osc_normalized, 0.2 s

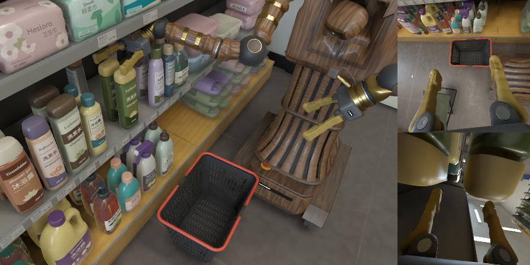R 611 -510 720, 99 -3 -16, 4 100 5, 87. L 459 19 686, 18 -61 -77, -95 -30 1, 100. Camera 1132 50 1182, -65 -33 -69, -52 85 9

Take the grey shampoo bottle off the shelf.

[-0.035, -0.194, 0.021, 0.025, -0.017, -0.050, -0.74, 0.000, 0.000, 0.000, 0.000, 0.000, 0.000, -1.00]
